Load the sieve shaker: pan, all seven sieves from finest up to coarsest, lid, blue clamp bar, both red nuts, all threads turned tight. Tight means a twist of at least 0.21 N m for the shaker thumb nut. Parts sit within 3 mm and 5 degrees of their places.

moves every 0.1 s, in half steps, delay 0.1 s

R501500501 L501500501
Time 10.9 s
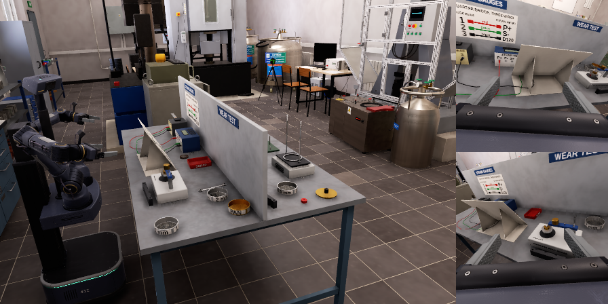C521 R355634622558525577578510438110e259616624 L274642793598518504507488401110e185641720

R501498501 L501498501
R501490501e500492500 L501492501e500490500
R499480501e500480500 L500482503e500480500
R499472501e500470500 L500474503e500472500
R501466501e500464500 L500466500e500464500
R501458501e500460500 L500458500e500458500
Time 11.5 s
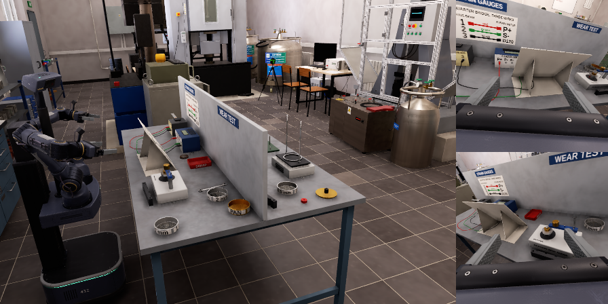C521 R355629622558525577578510438110e259610624 L274638794598518504507488401110e185635720

R501450501e500458500 L501450501e501456501
R501448501e500458500 L501448501e501456501
R501452501e500458500 L501454501e503458500
R501456501e500458500 L500456503e500458500
R501460501e500460500 L500460503e500460500
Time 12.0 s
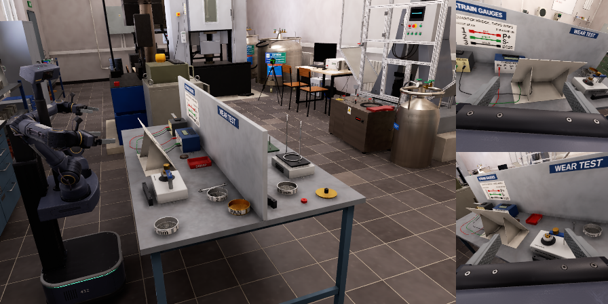C521 R355616622558525577578510438110e259599624 L274625793598518504507488401110e185624720

R500460503e500460500 L501460501e500460500
R499462501e500460500 L501464501e500462500
R500460500e500460500 L501462501e500460500
R501460501e500458500 L499460501e500460500
R501458501e500458500 L500458500e500458500
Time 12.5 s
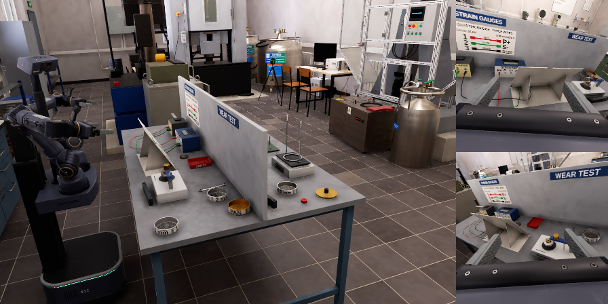C521 R355605622558525577578510438110e259588624 L274614793598518504506488401110e185612720

R501460501e500458500 L501460501e500460500
R501458501e500460500 L501458501e500458500
R500458503e500460500 L500458503e500458500
R500462503e500460500 L500462503e500460500
R501460501e500460500 L501462501e500460500
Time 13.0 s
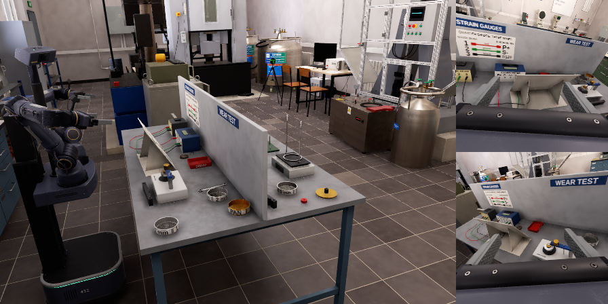C521 R355594622558525577578510438110e259577624 L274602793598518504507488401110e185601720

R501458501e500460500 L501458501e500460500
R501460501e500460500 L501460501e500460500
R501462501e500460500 L501464501e500462500
R501460501e500458500 L501462501e497460500
R500456503e500458500 L500456503e500458500
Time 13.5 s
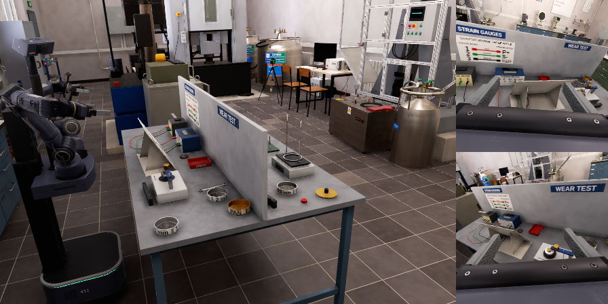C521 R355583622558525577578510438110e259566624 L274592793598518504507488401110e185590720

R500458503e500460500 L500458503e500458500
R500458500e500460500 L501460501e500460500
R500462500e500460500 L501464501e499462499
R501462501e500460500 L500464500e499460499
R501466501e500458500 L501466501e497460500
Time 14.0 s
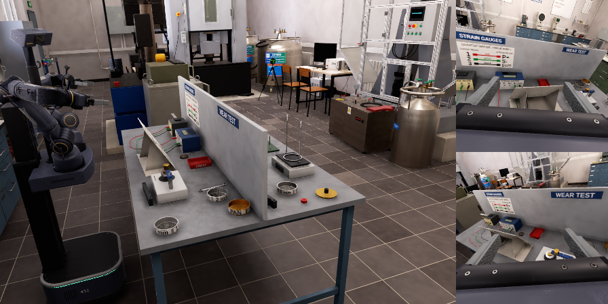C521 R355572622558525577578510438110e259555624 L274581793598518504507488401110e185579720

R500476503e500464500 L501474501e497466500
R500486503e500478500 L500484503e499480501
R501492501
hold
hold
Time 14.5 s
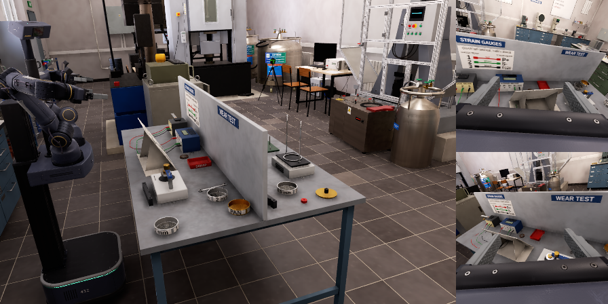C521 R355568622558525577578510438110e259550624 L274576793598518504507488401110e185575721

hold
hold
B499497501
B497492503
B494486506
L501498496 B492481509
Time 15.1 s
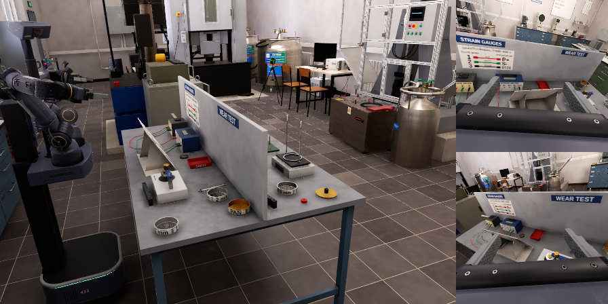C521 R355568621558525578578510439110e260550621 L274576792598518505507488401110e184575717

B489475512
B487469514
B485463517
B484458519
B482454521
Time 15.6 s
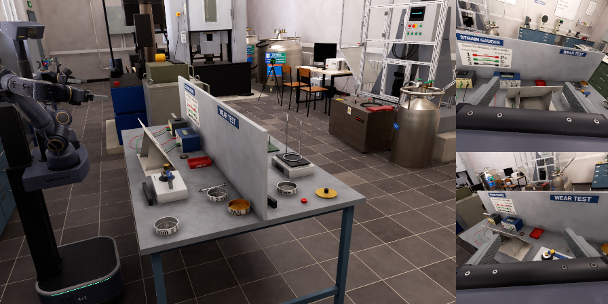C521 R359568608554525581581510443110e264550602 L268576775598518510512488402110e183575693

B480450523
B478445525
B477443526
B476440527
B475437529
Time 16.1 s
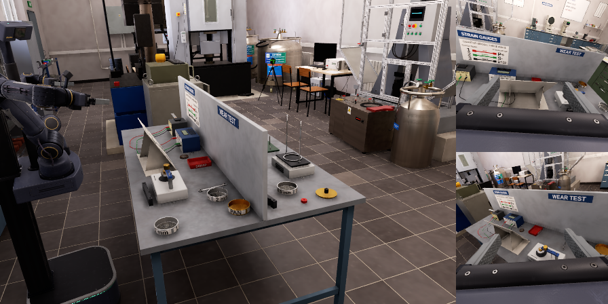C521 R367568587546525585586510451110e273550572 L261576745596518519521488403110e184575655

B475435530
B474433530
B473431531
B473431531
B473431531
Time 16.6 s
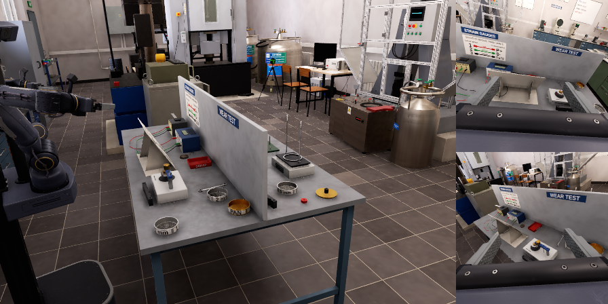C521 R380568563536525590591510461110e289550536 L257576707594518530532488406110e191575608

B474434530
B475435530
B475435530
B475437528
B476440527
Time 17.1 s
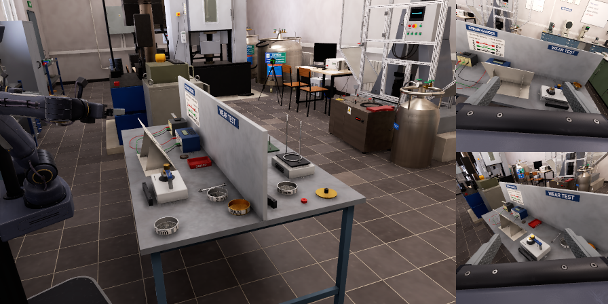C521 R395568540525525593595510471110e308550504 L257576669590518540543488410110e202575564

B478444525
B480449523
B481453522
B483456520
B485462517
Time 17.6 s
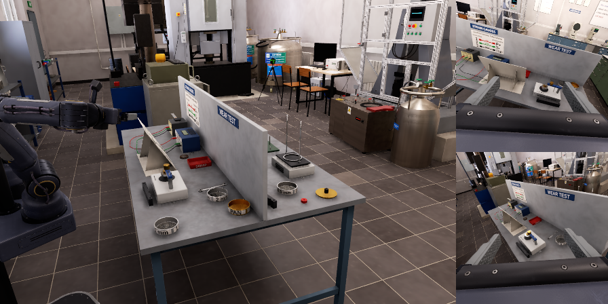C521 R410568522517525595598510480110e325550480 L260576639586518548551488415110e215575531

B486466515
B488472513
B491479510
B493484508
B496490505
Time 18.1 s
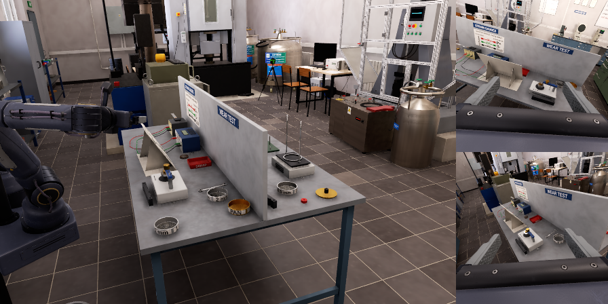C521 R418568513512525596598510485110e334550468 L263576622583518553555488417110e222575514

B499495502
B500496502
B499491505
B498482509
B497474513
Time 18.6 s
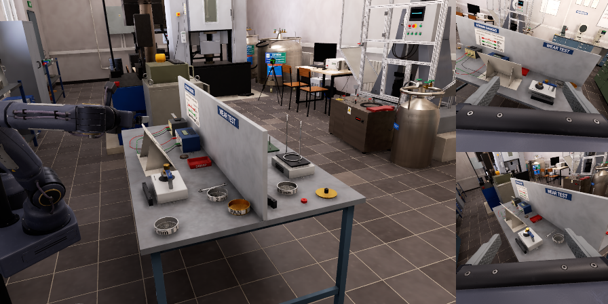C521 R420567513511525596599510487110e339550465 L264576620582518554556488418110e226575509

B496467516
B495461520
B495456523
B495449527
B495444529
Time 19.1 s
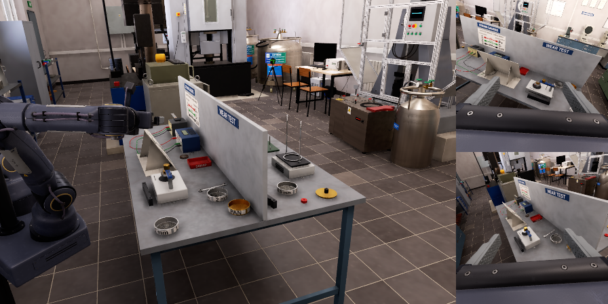C521 R436567508504525597599510494110e359550454 L272576602578518560562488422110e243575489

B494439531
B494435533
B494432535
B494429537
B494430536
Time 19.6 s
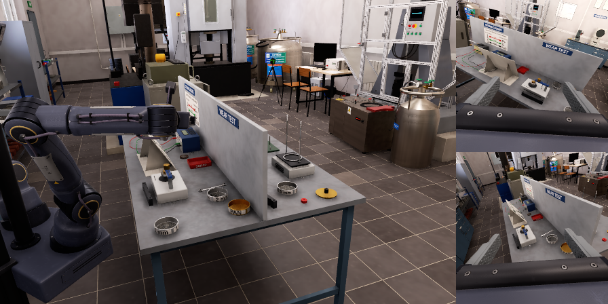C521 R464568502491525597599510506110e395550439 L289576576570518569571488431110e275575459

B493428537
B493429537
B494430536
B494431536
B494435533
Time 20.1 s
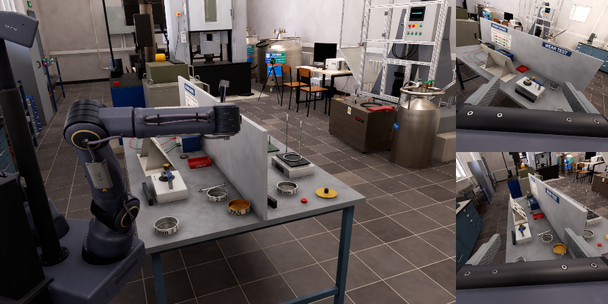C521 R494568501478525594597510520110e434550429 L311576549560518578580488441110e313575432

B494439531
B495444529
B495449527
B495453525
B496460521
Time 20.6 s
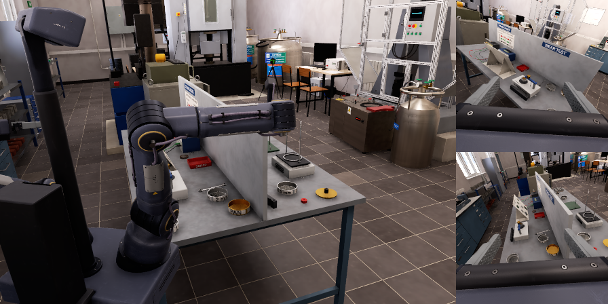C521 R519568503468525591595510531110e466550424 L331576530551518584586488451110e345575414

B496467517
B497473513
B498481510
B499488506
hold
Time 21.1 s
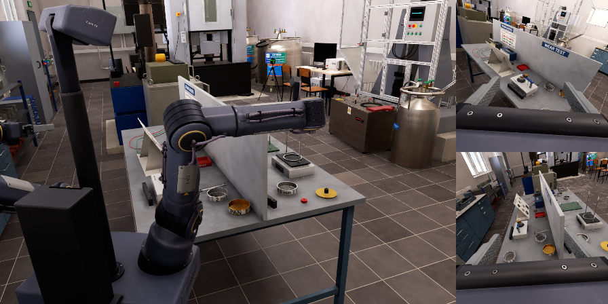C521 R531568505463525589593510536110e480550424 L342576522546518587589488455110e360575408

hold
hold
hold
hold
hold
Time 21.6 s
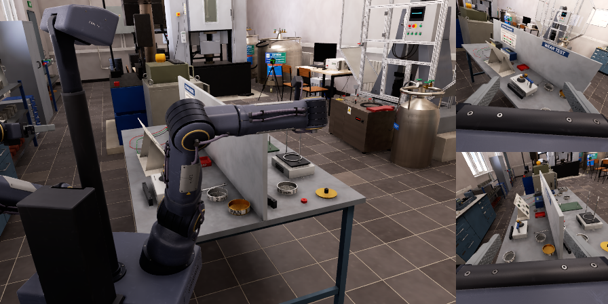C521 R531568505463525589593510536110e480550424 L342576522546518587589488456110e360575408

hold
R497502506499500499460
R490520520494504497460
R481540539488508495460
R472558558483512492460
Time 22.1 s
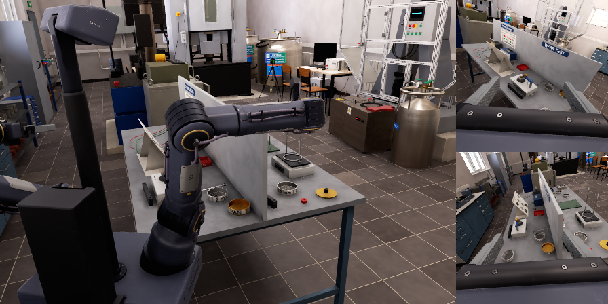C521 R529572509466529589594510533088e479550423 L342576522546518587589488456110e360575408

R467570570478514491460
R466576574477514490462
R465578576475514491500
R464578573475514491500
R466578571478512491500
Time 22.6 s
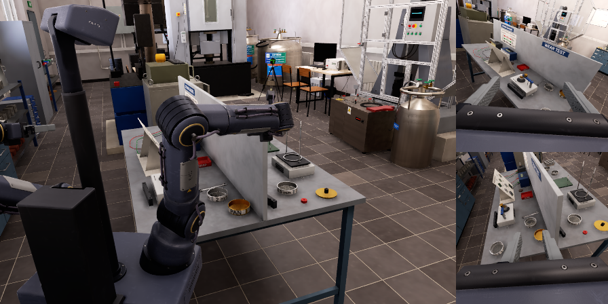C521 R520592528480550584598507519035e476548426 L342576522546518587589488456110e360575408

R464578570478510491500
R464580570478508491500
R464582570480506493500
R466582569481504494500
R466582569481502494500
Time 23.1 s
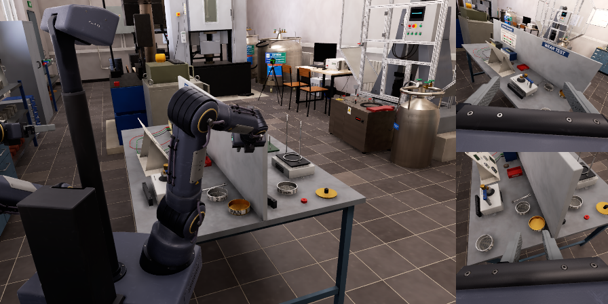C521 R511614547489566574599503512035e483545440 L342576522546518587589488456110e360575408

R465584566484500494500
R468586563488500495500
R471588560494502497500
R474590560
R478590558501504499500
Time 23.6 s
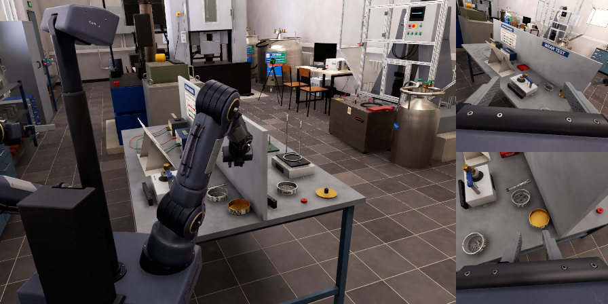C521 R502638564492573568599501511035e497547463 L342576522546518587589488456110e360575408

R480590555504506498500
R480594552507506498500
R483594552511508499500
R485594553513508501500
R487592550513508501500e581612575
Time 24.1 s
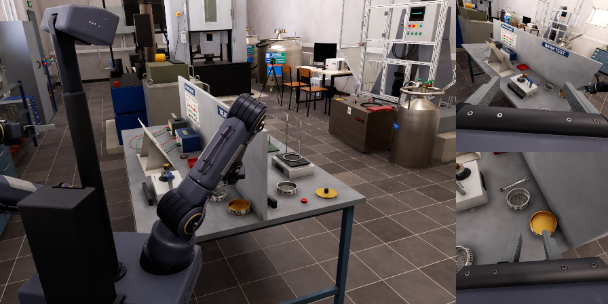C521 R497663578497568573600499505035e518565486 L342576522546518587589488456110e360575408

R486594552516510501500e568626577
R487592550518510500500e556634569
R490588544516510501500e543632557
R491574535513508501500e529614542
R494552524511506499500e516582527
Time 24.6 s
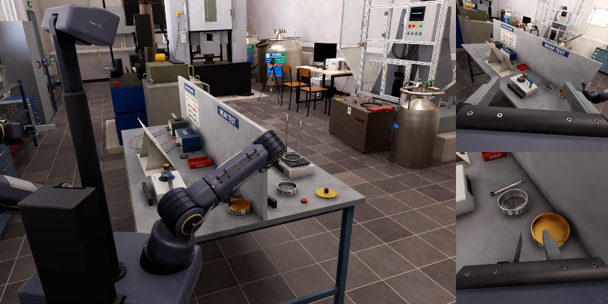C521 R494686591503558581600500496035e531598503 L342576522546519587589488456110e360575408

R496528513e506546514
Re502516504
hold
R500500497
R500502503
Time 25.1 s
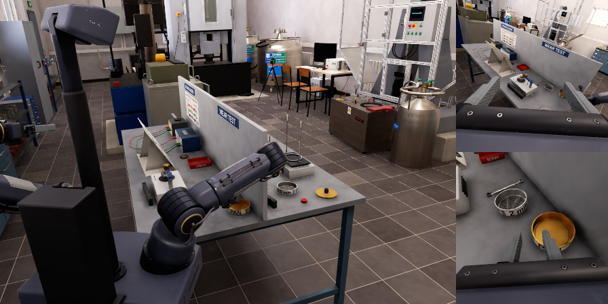C521 R493690593504556583600500495035e532604505 L342576522546518587589488456110e360575408

R501508523
R501516541
R502528555
R502534555
R501542544
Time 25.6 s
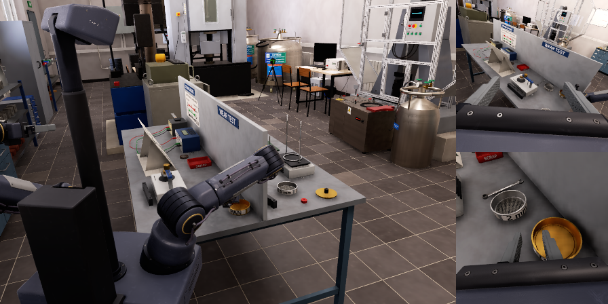C521 R494696604504556583600500495035e529611511 L342576522546518587589488456110e360575408

R502546528
R501542514
R500530503
R500516497
hold
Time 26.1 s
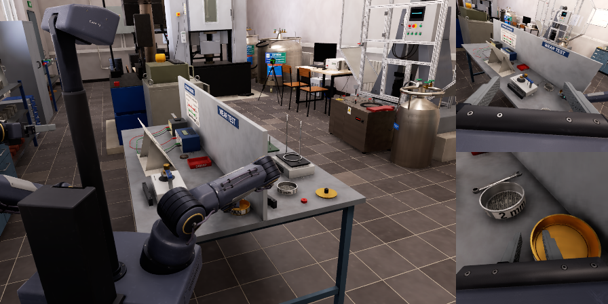C521 R494706608504556583600500495035e528621514 L342576522546518587589488456110e360575408

hold
R499498499500500500465
hold
hold
hold
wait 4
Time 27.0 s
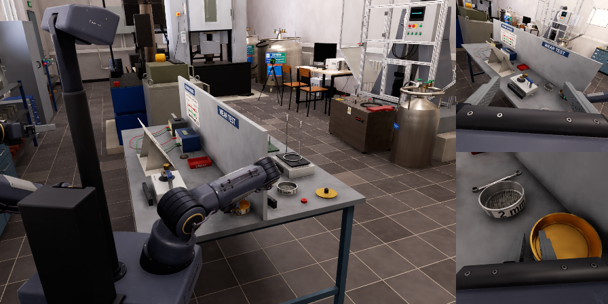C521 R494706608504556583600500495009e528621514 L342576522546518587589488456110e360575408

hold
hold
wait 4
R500496497
hold
hold
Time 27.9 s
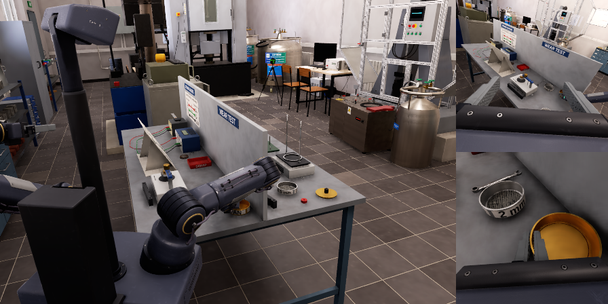C521 R494706608504556583600500495006e528620514 L342576522546518587589488456110e360575408

hold
R498470496e497470500
R497442489e497440495
R491432462
R486444434500502500500
R486460410
